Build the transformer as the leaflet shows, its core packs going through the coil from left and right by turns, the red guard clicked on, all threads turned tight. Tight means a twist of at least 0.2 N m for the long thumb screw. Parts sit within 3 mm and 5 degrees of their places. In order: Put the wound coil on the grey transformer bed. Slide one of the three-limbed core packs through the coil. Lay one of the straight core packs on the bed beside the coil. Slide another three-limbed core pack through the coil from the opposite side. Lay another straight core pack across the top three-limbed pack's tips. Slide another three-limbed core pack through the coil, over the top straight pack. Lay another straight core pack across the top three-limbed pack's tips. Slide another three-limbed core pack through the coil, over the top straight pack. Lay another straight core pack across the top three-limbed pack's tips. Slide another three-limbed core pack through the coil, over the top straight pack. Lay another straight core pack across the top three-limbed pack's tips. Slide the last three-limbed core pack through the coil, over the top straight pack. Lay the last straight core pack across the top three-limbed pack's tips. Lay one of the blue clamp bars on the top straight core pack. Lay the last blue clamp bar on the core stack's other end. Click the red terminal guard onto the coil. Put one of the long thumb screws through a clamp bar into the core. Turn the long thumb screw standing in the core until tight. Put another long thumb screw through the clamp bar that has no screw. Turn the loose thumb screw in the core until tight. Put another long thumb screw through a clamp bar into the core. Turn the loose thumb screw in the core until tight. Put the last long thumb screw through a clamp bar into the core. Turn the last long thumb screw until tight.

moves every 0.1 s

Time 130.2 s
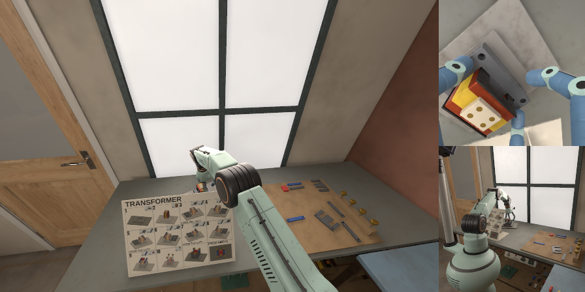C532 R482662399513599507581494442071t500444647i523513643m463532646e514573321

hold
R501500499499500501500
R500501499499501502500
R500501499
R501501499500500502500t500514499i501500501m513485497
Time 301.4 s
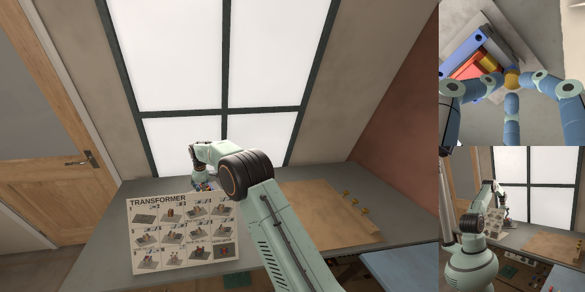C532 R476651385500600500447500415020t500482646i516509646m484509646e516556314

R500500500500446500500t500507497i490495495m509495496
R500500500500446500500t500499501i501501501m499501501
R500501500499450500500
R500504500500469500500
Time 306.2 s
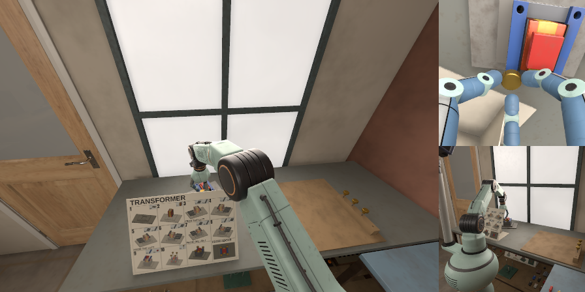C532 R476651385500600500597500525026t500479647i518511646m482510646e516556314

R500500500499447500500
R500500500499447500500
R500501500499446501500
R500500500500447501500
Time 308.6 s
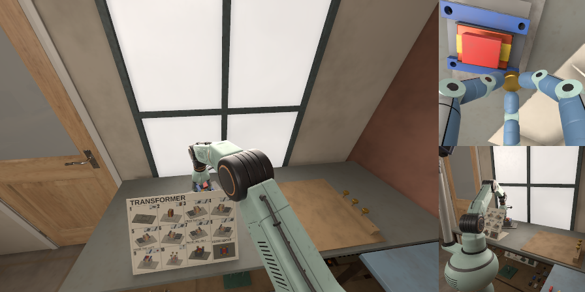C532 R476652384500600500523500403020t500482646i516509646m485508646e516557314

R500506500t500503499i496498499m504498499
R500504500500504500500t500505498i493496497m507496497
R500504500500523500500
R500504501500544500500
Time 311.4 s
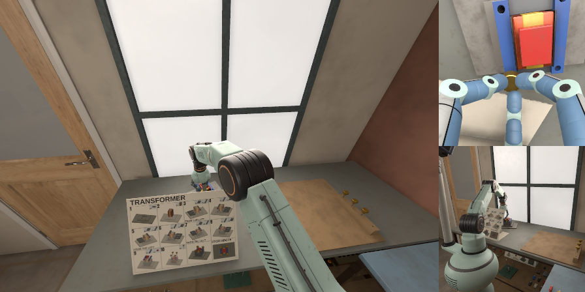C532 R476652385500600500598500479012t500486644i513505644m489510645e516557315

R499506500500556499500t500501500i495499498m504494498
R499506500500552500500t500502500i494499497m505493497
R500506501500533500500i492499497m505492497
R500506501t500503499i490499496m506491496
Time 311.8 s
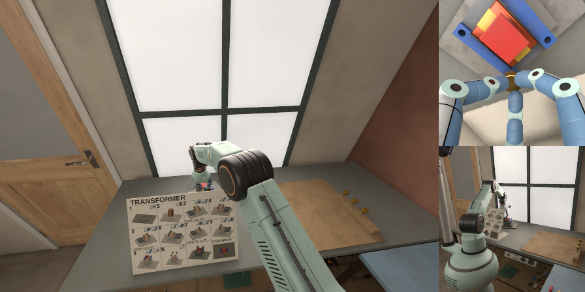C532 R476652385500600500570500428012t500488643i514504645m490511645e516557315

Ri489498495m507491495
Rt500504499i488497495m508490495
R500505501t500504498m509491494
R500500501t500501500i492499497m505493497
R500496501500498500500t500494502i500504500m497498500
R500495501500480500500t500490503i505507502m491501502
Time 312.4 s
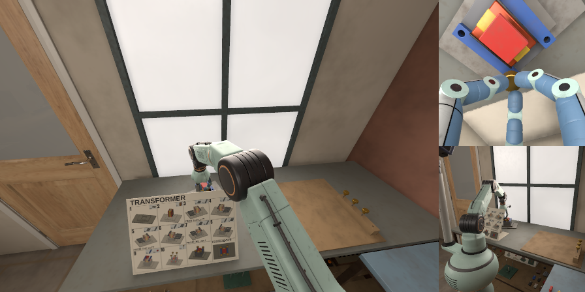C532 R476652384500600500571500429012t500487644i513505645m489510645e516556314

R500496500500461500500i508507502m490501501
R500500500500452500500i506504502
R500500500499449500500m497501501
R500500500499450500500t500499500
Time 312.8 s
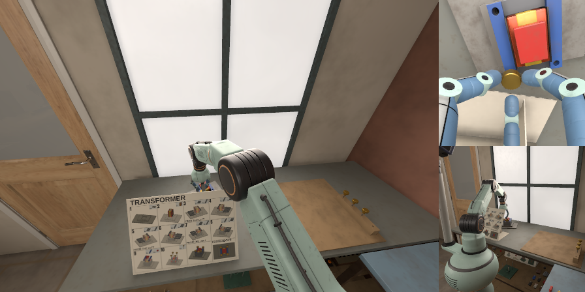C532 R476651385500600500599500490029t500478646i519511647m480511646e516556314

R500500500500450500500
R500500500500451500500
R500500500499450500500
R500501500499450500500
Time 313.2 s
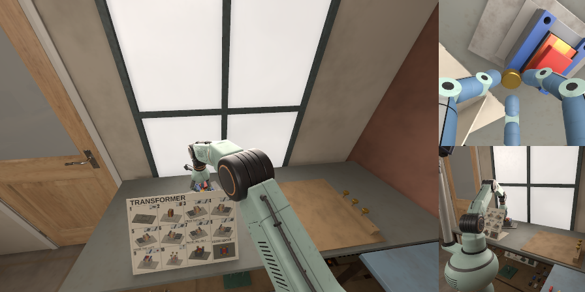C532 R476651385500600500579500562029t500477646i520511647m480512647e516556314

R500501500500450501500
R500500500500450501500
R500500500499450500500
R500500500499450500500
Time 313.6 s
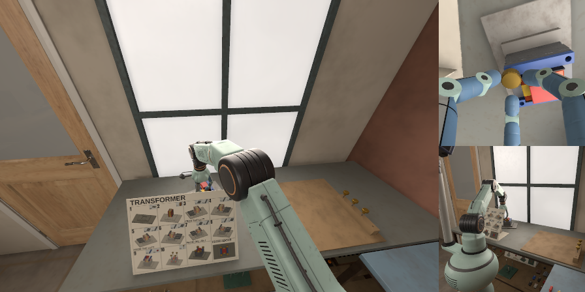C532 R476651385500600500514500599029t500477646i520511647m480512647e516556314

R500501500500453500500
R500506500500472500500
R500511499500491500500
R500510500
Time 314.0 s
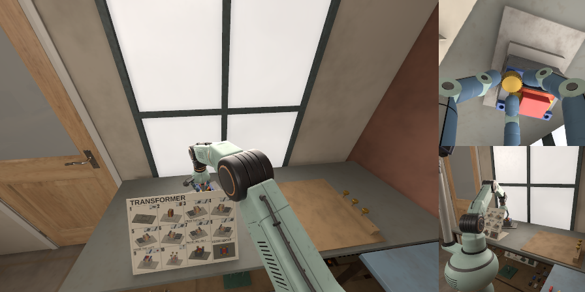C532 R476653384500600500469500595029t500477646i520511647m480512647e516557314

R500506500500500500500
hold
Rt500505500i495497500m505497500
hold
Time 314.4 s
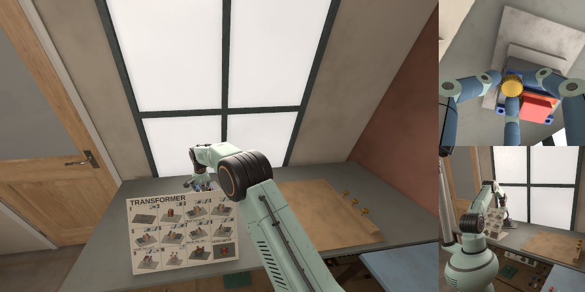C532 R476655385500600500469500595029t500477646i520511647m480512647e516558315

Rm505497499
Rt500499500i499500499m506497499
Rt500506497i491495495m509495495
Rt500518491i477487486m522487486
Rt500523488i472484481m526484481
hold
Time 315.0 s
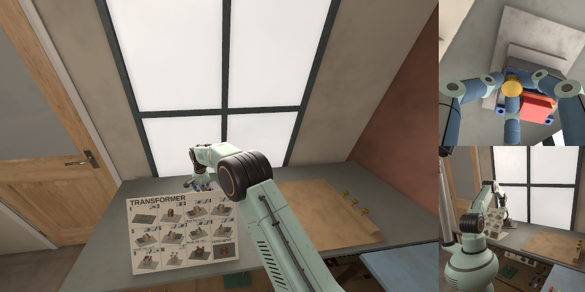C532 R476655384500600500469500595018t500482646i515509646m486509646e516558315

Rt500521489i474485482
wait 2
R500500500500508500500
R500500500500516500500
R500499500500518500500
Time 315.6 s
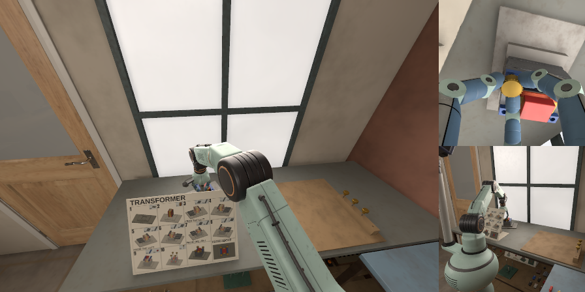C532 R476655385500600500477500597018t500482646i515508646m486509646e516558315

R500499500500518500500t500523487i470485479m527481479
R500500500500519500500t500526484i466484475m529479475
R499500500500519500500t500529482i463483471m531477472
R499499500500514500500
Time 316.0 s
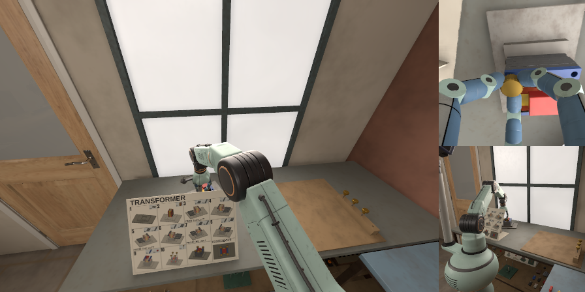C532 R476655385500600500508500600018t500482646i516506646m488510646e516558315

R499499500501509500500
R499499500501507500500i463484471m530476472
R499499500500506500500
R499499500500506500500
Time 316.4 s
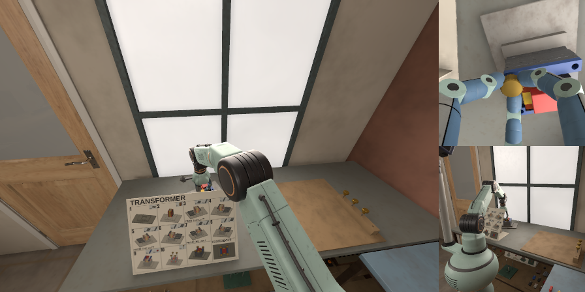C532 R476655384500600500520500598018t500482646i516506646m488510646e516558315

R499499500500506500500
R499499500500506500500
R499499500500507500500i463485471m529475472
R499499500500507500500
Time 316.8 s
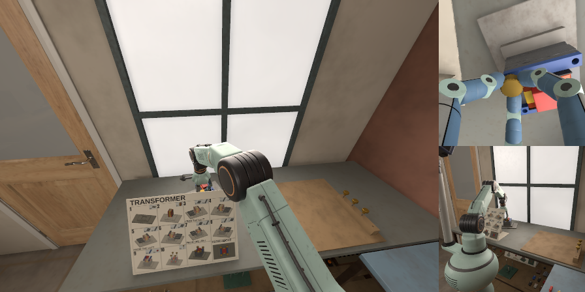C532 R476655384500600500529500596018t500483646i516506646m488510646e516558315

R499499500500506500500
R499499500501506500500
R499499500501507500500
R499499500500507500500
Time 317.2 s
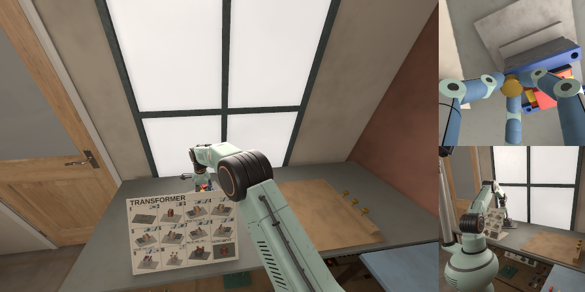C532 R476655384500600500538500593018t500483646i516507646m488510646e516558315

R499499500500506500500t501528482i462486471m529474472
R499499500500506500500
R499499500500507500500
R499499500500507500500
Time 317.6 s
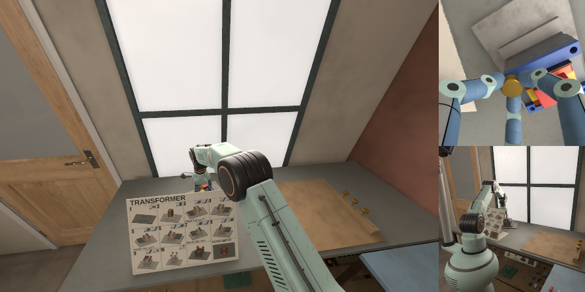C532 R476655384500600500547500589018t500483645i516507646m488510646e516558315

R499499500500506500500t501528482m528473472
hold
hold
Rt501522488i469489480m525481480
Rt500508497i488496495m508492495
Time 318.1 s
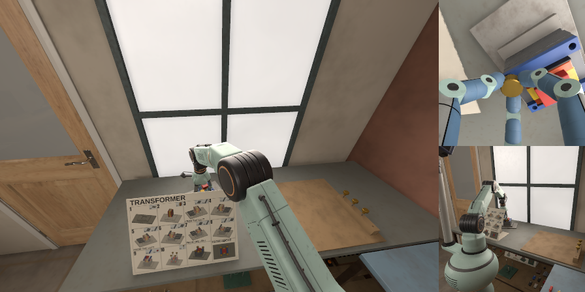C532 R476655384500600500551500586018t500482646i516507646m487510646e516558315

Rt500499500i501500500m499500500
Rt500497500i502501500m497501500
Rt500497500i502502500
R500500500
Ri501501500
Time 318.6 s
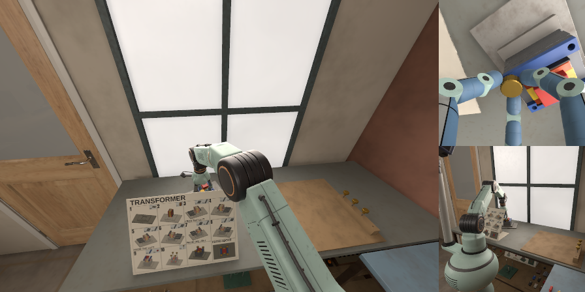C532 R476655384500600500551500586025t500479646i519509646m484512646e516558315

Rt500501500
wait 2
R500500500500498500500
R500500500500485500500
R500500500500470500500
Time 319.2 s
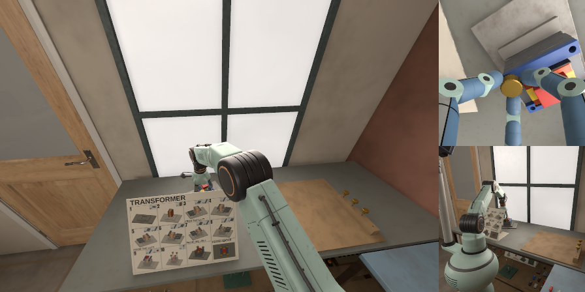C532 R476655384500600500542500591025t500480646i519509646m484512646e516558315

R500500500500464500500
R500500500500463500500
R500500500500464500500
R500500500500465500500
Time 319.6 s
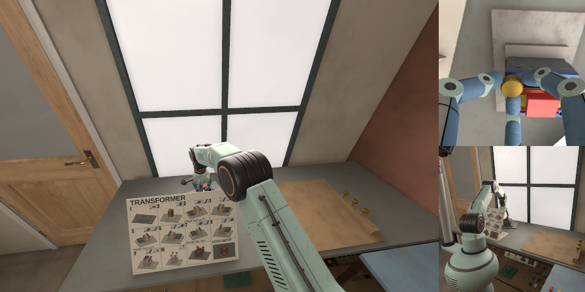C532 R476655384500600500494500600025t500480646i519509646m484511646e516558315

R500498500500479500500
R500497500
R500499500
R500502500499500500500
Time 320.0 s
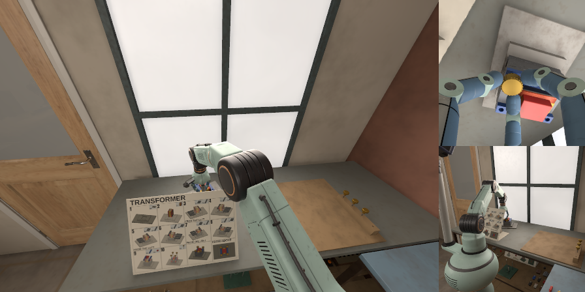C532 R476654384500600501469499595025t500480646i519509646m484511646e516557315

R500503500
R500501501500500500500t500504500i495499500m503496500
R500500500
R500500500t500499500
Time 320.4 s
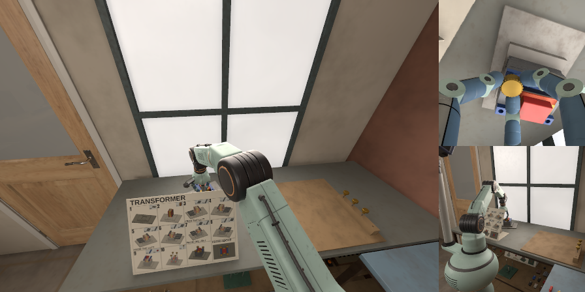C532 R476655384500600500469500595022t500481647i517509647m485510647e516558315

Rt500505497i493496496m507495496
Rt500517491i479488486m521487486
Rt500527484i468482475m532481474
Rt500529482i466481472m533480471
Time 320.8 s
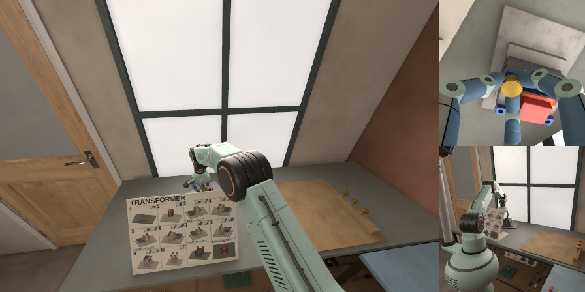C532 R476655384500600500469500595018t500483645i515508645m487510645e516558315

Rt500528483m533480472
Ri467482473
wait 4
R500498500
hold
Rm532479472
hold
hold
R500498500500506500500
R500498500500511500500
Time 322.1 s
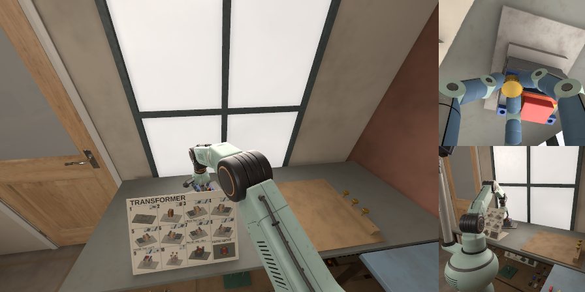C532 R476655384500600500475500597018t500483645i516507645m487510645e516558315

R500498500500513500500
R500498500500512500500i465483473m530477473
R499498500501511500500
R499498500501510500500
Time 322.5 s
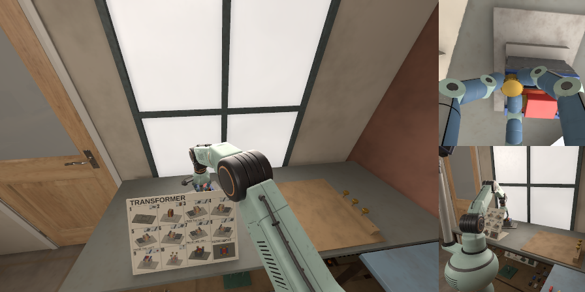C532 R476655384500600500490500599018t500483645i518505646m489510645e516558315

R499498500500507500500i463486473
R499498500500505500500i462487472m527476474
R498498500500504500500
R498498500500504500500
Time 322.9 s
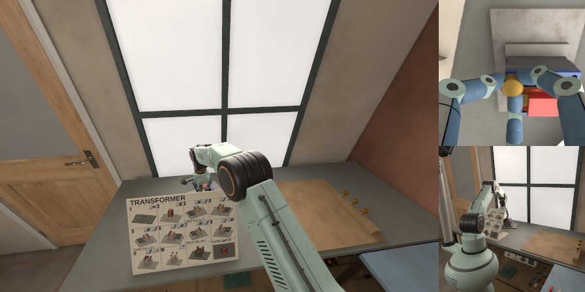C532 R476655384500600500498500600018t500483645i518504646m489511645e516558315

R498498500500504500500i461488472m526475474
R498498500501504500500
R498498500501504500500
R498498500500504500500i461489472m526474474
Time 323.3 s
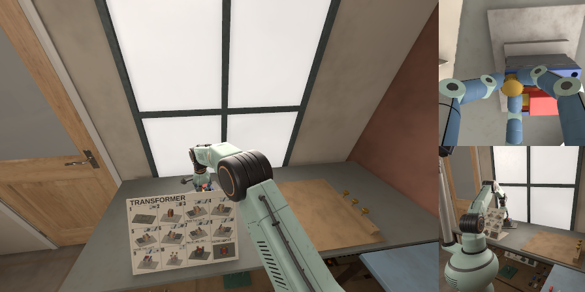C532 R476655384500600500503500600018t500483645i518504646m489511645e515558315

R498498500500503500500
R499498500500503500500
R499498500500504500500
R499498500500505500500t501527484i461490472m526473474
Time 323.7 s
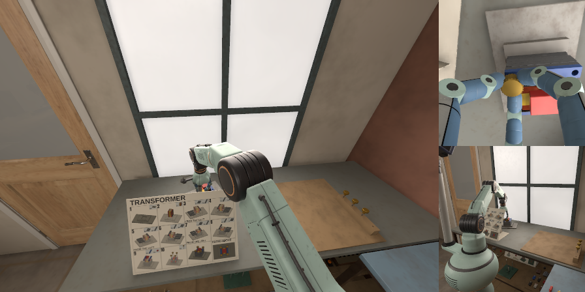C532 R476655384500600500508500600018t500483645i518505646m489510645e516558315

R498498500500507500500
R500500500500500500500
hold
hold
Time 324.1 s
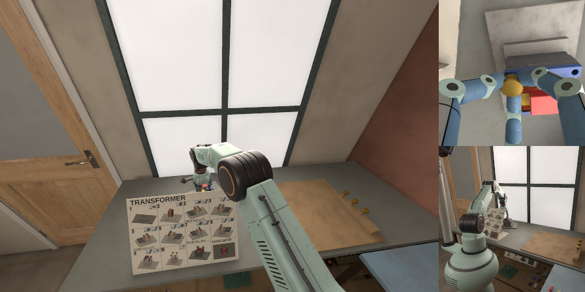C532 R476655385500600500509500600018t500483645i517506646m488510645e516558315

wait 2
Rt501524487i465490477m523476478
Rt500510496i484495493m511490493
Rt500499500i501500500m499500500
Rt500497500i502501500m498501500
Ri501502500m497501500
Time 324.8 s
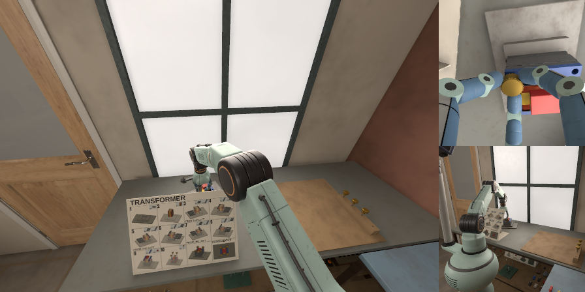C532 R476655385500600500509500600023t500480646i520506646m487511646e516558315

hold
hold
R500498500
R500496500t500501500
R500492500
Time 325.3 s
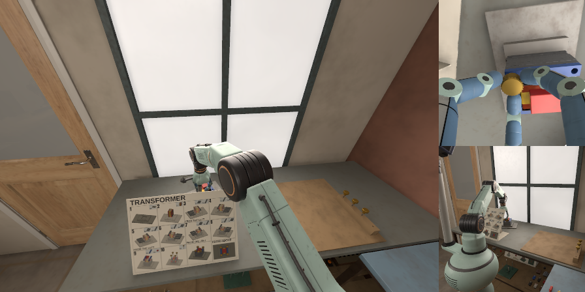C532 R476654384500600500509500600025t500479646i520508646m485512646e516558315

R500489500
R500486500
R500485500t500499500i500502500m497500500
R500489500t500498501i500503500m496500501
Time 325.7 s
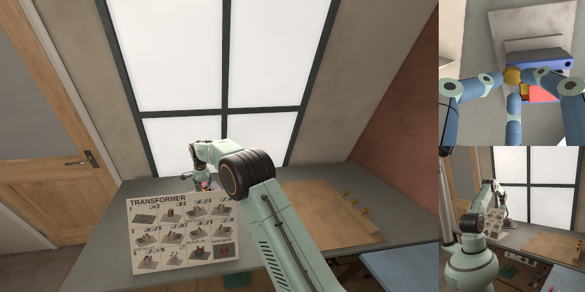C532 R476648384500600500509500600024t500480646i520508646m485512646e516555314

Rm496500501
Rt500498501
R500500500i500501500
Rm499500500
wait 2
R500501500
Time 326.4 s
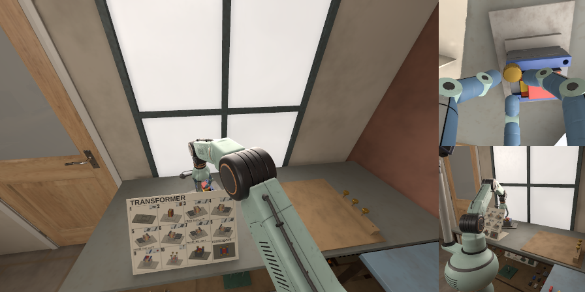C532 R476647384500600500509500600029t500477647i520511646m481512647e516555313

hold
hold
hold
R503491500t500495500i505503500m495502500
R509483500500499500500
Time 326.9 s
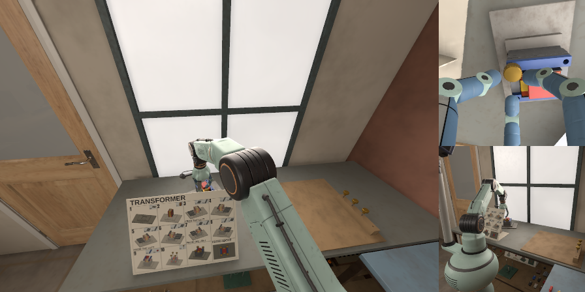C532 R477646384500600500509500600031t500476647i520511646m480512647e517554313

R520483499500498500500m496502500
R532487498500498500500t500498500
R544492498500497500500
R551496498500495500500
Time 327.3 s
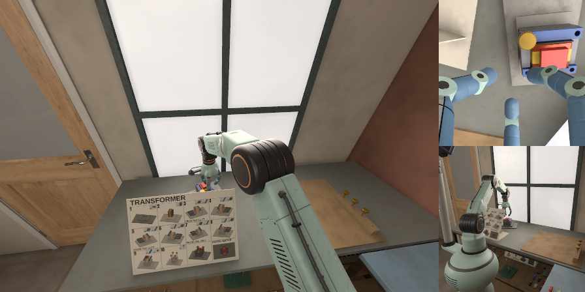C532 R490641384500600500505500600040t500472647i525514646m476514647e524546311

R554498498499495500500
R555499498499495500500
R555500498500494499500
R556500498500494499500
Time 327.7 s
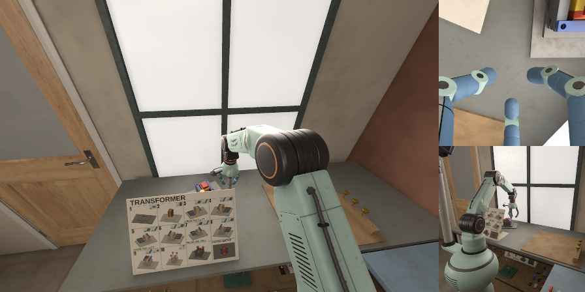C532 R514640384500600500497500600040t500472647i525514646m476514647e536539308

R554499498500494500500
R555500498500494500500
R555500498500494499500
R555500498500493499500
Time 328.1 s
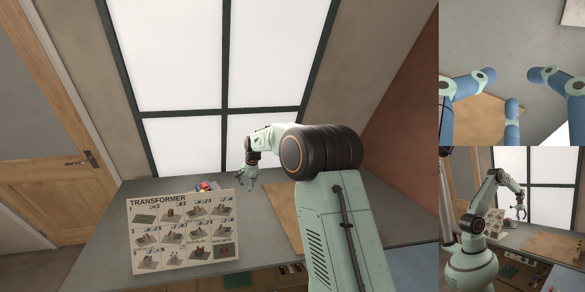C532 R539640383499600500488500599040t500472647i525514646m476514647e547536307

R554499498500493500500
R555499498500493500500
R555500499500493499500
R555500499500493499500
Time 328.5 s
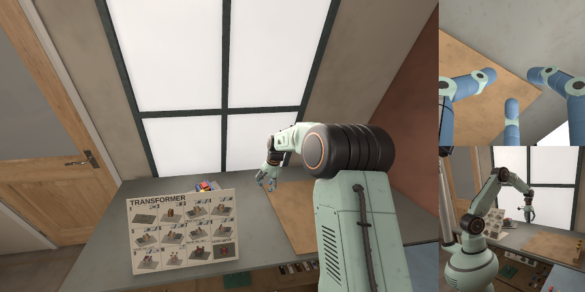C532 R563640383499600500477499597040t500472647i525514646m476514647e558536307

R554500498500493500500
R555500497500493500500
R555500496500493499500
R554500494500493499500
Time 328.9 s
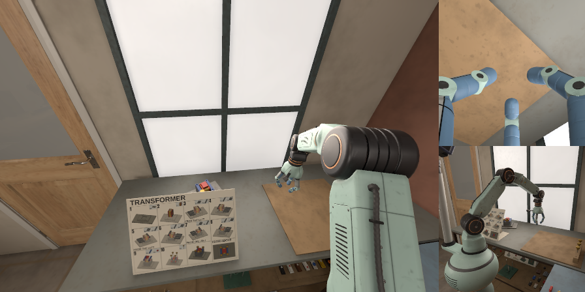C532 R588640382499600500466499594040t500472647i525514646m476514647e569538307

R553500491500493500500
R553500489500493500500
R554500487500493499500
R553500485500493499500
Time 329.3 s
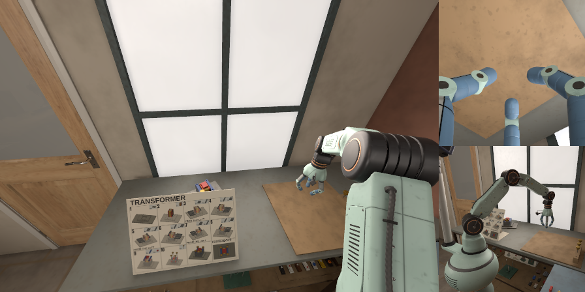C532 R609640379499600500457499590040t500472647i525514646m476514647e580540306

R552500484500493499500
R553500484500494500500
R553500484500494500500
R552500484500494499500
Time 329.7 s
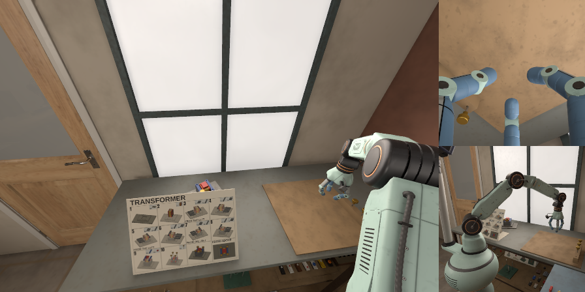C532 R633640372499600500448499585040t500472647i525514646m476514647e592544304

R552500485500495499500
R552500485500495500500
R550501485500495500500
R546503486500496499500
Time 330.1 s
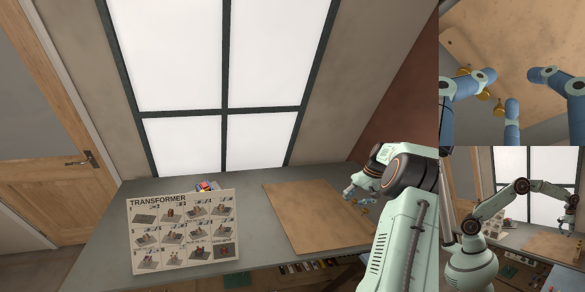C532 R656640366498600500441499581040t500472647i525514646m476514647e604552302

R539508488500497499500
R530512491500498499500
R518515495
R509515497
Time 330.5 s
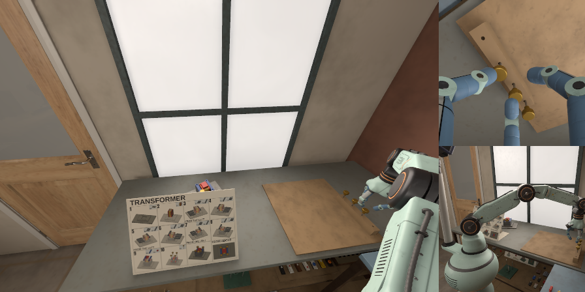C532 R672645361499600500437499578040t500472647i525514646m476514647e612561302

R503510499
hold
hold
hold
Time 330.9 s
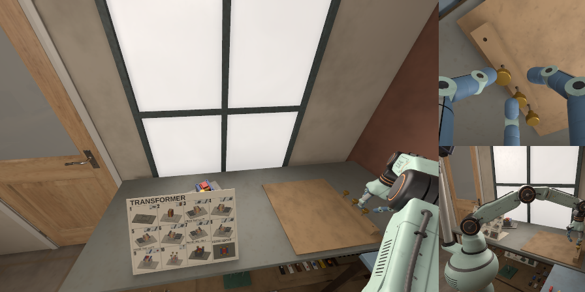C532 R673647361500600500438500578040t500472647i525514646m476514647e613563302

B500498500
B500493500
B500487500
R502501500500499501500 B500487500
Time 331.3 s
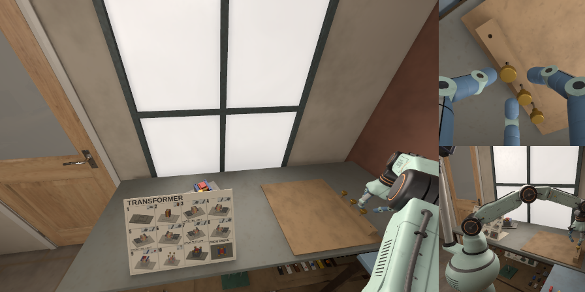C532 R674647361500600500438500578040t500472647i525514646m476514647e613562302

hold
R498500500500500500500
R496498500
hold
